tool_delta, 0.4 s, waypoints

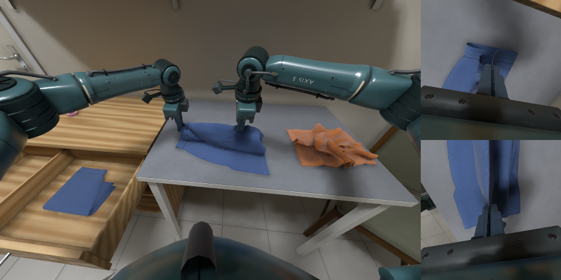R 103 299 413, 2 98 20, 10 -20 97, 3. L -121 339 484, 2 98 20, 10 -20 97, 3. Base. Head -3 41. Camera 609, 0 66 75, 100 0 0

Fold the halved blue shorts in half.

R501554464486500500500 L504535483486500500498
